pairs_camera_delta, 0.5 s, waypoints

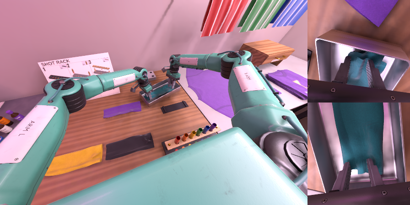R 143 -137 853, -7 80 60, -57 -53 63, 32. L -36 -45 772, 23 63 74, -57 -52 63, 32. Base. Camera 1417, 0 -64 -77

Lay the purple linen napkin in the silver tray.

R: position x=+5 y=+5 z=-5 | L: position x=+4 y=+5 z=-3 | base forward=+0 left=+0 turn_left=+0.0
